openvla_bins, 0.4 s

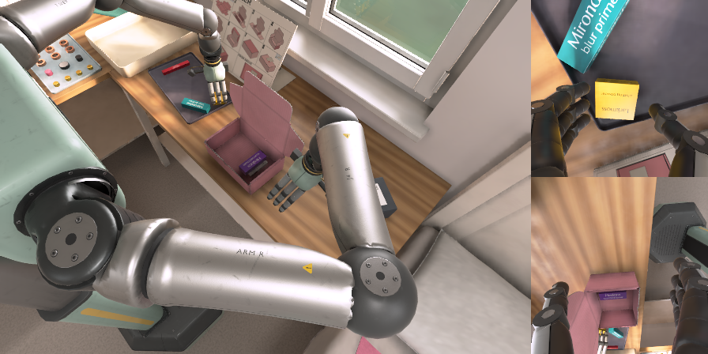R 84 23 810, -19 35 92, -72 59 -37, 126, tips 0 -76 145, 23 74 147, 0 74 147, -23 74 147. L -193 -343 1185, -3 49 87, -21 -86 47, 76, tips 0 47 145, 23 -45 147, 0 -46 147, -23 -46 147. Base. Camera 1696, 3 -49 -87

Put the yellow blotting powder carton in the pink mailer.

128 128 128 128 128 128 255 128 128 128 128 128 128 128 128 128 128 128 128 127 125 138 128 128 128 155 128 128 128 128 128 128 128 128 128 128 128 128 128 128 128
